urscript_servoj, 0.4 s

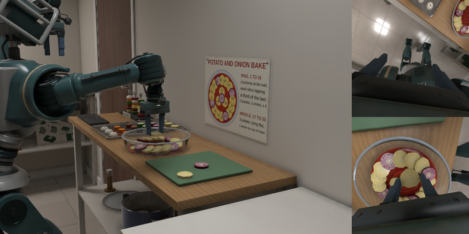R joints 113 50 -116 103 -77 80 -32, 458 -246 84, -1 -1 -100, -99 16 1, 47. L joints 157 39 -100 108 -31 105 -108, 252 141 389, 0 0 -100, 0 -100 0, 110. Torso joints 377. Base. Camera -504 -1318 420, 70 69 -19, 70 -71 0
servoj([1.9654, 0.8679, -2.0238, 1.7998, -1.3519, 1.3892, -0.5538]) # right
rq_move(146) # right
servoj([2.7361, 0.6843, -1.7535, 1.8798, -0.5374, 1.8319, -1.8854]) # left
rq_move(0) # left
set_torso([0.377])
set_base([0.000, 0.000, 0.0000])

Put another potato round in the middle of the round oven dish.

servoj([1.9179, 0.6397, -1.9943, 1.6417, -1.2986, 1.3587, -0.5968]) # right
rq_move(150) # right
servoj([2.7362, 0.6842, -1.7533, 1.8804, -0.5364, 1.8310, -1.8846]) # left
set_base([0.000, 0.000, 0.0001])
